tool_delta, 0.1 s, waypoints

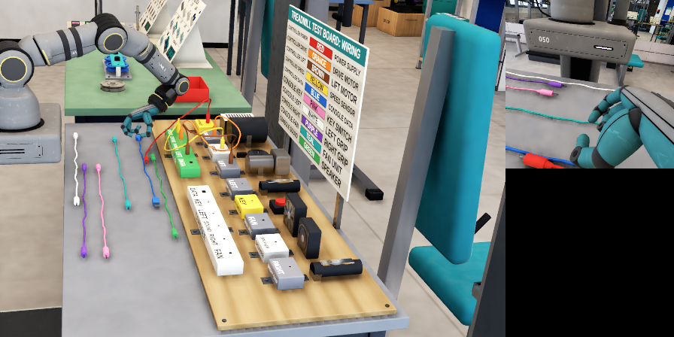R -296 688 1842, 2 79 -62, -100 0 -3, 11, tips 14 23 91, 15 56 92, 6 36 62. Base. Camera 1542, 3 38 92, 100 -7 0

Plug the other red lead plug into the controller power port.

R511486525500499501501t500500500i500500500m500500500 B501500500
